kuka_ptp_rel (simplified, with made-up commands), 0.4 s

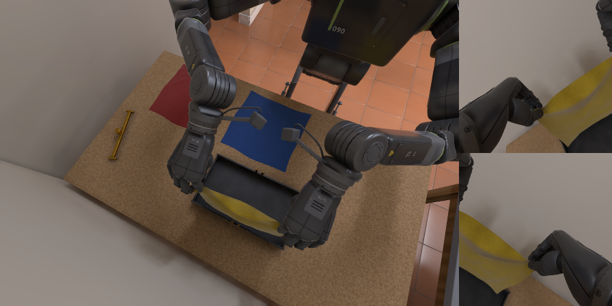R joints 91 38 -79 83 50 -58 47, 679 -188 277, 33 3 -94, 94 9 34, 0, tips 15 36 126, 22 48 125, 4 49 126, -12 47 122, -28 49 109. L joints 80 12 -59 75 27 -74 47, 677 22 275, 34 -3 -94, -94 8 -34, 0, tips 15 -33 125, 20 -47 125, 4 -47 125, -12 -47 122, -28 -49 110. Torso joints 308. Base. Camera 730 -65 759, -31 -19 -93, -45 89 -3

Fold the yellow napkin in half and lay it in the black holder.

R: PTP_REL {A1 -4.12, A2 4.65, A3 -0.74, A4 10.15, A5 -1.89, A6 -3.36, A7 5.20}
L: PTP_REL {A1 -5.37, A2 2.97, A3 -1.52, A4 9.99, A5 -0.27, A6 -5.90, A7 4.15}
L: GRIP(0.2)
